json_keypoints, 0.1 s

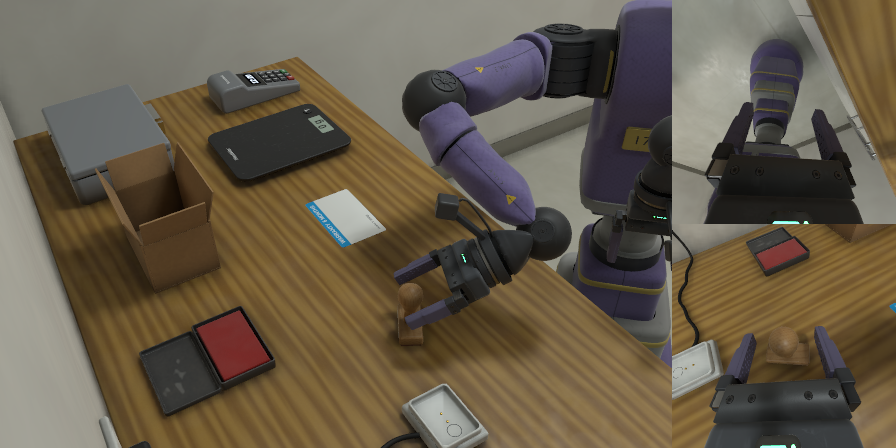R 430 -305 59, 35 -83 -44, -92 -39 0, 68. L 276 -24 47, 0 0 -100, 0 -100 0, 68. Camera 1035 -188 687, -73 -25 -63, -28 96 -6
{"right": {"points": [388.2, -206.1, 111.9, 470.3, -288.4, 58.8, 389.1, -322.4, 58.8]}, "left": {"points": [276.6, -23.8, 166.8, 276.4, -67.6, 46.7, 276.3, 20.4, 46.9]}}

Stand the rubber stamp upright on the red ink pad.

{"right": {"points": [391.6, -216.1, 105.7, 474.2, -297.9, 52.6, 393.2, -332.3, 52.6]}, "left": {"points": [276.7, -23.5, 166.6, 276.5, -67.4, 46.6, 276.4, 20.6, 46.6]}}
